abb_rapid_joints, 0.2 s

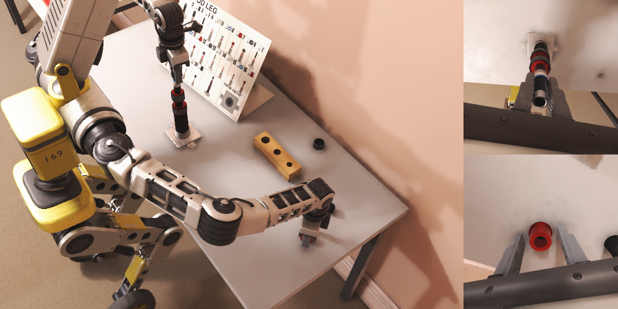R joints 97 74 -119 74 -82 70 -129, 421 -529 20, 0 0 -100, 79 61 0, 49. L joints 116 16 -89 104 -64 92 -99, 335 -3 261, 0 0 -100, -14 -99 0, 20. Torso joints 269. Base. Camera -117 -929 1186, 35 51 -78, 82 -57 0
T_ROB_R: MoveAbsJ [97.5,73.9,-118.8,74.4,-81.5,69.7,-129.3], vmax, fine, tool0;
T_ROB_R: g_MoveTo 49.0;
T_ROB_L: MoveAbsJ [116.1,15.8,-88.8,104.1,-63.6,92.0,-98.9], vmax, fine, tool0;
T_ROB_L: g_MoveTo 19.9;
Set_torso [269.1];
Set_base [0.0,0.0,0.0];

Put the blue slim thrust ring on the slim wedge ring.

T_ROB_R: MoveAbsJ [97.3,73.8,-118.8,74.3,-81.5,69.6,-129.3], vmax, fine, tool0;
T_ROB_R: g_MoveTo 0.1;
T_ROB_L: MoveAbsJ [116.1,15.8,-88.8,104.2,-63.7,91.9,-98.9], vmax, fine, tool0;
T_ROB_L: g_MoveTo 33.9;
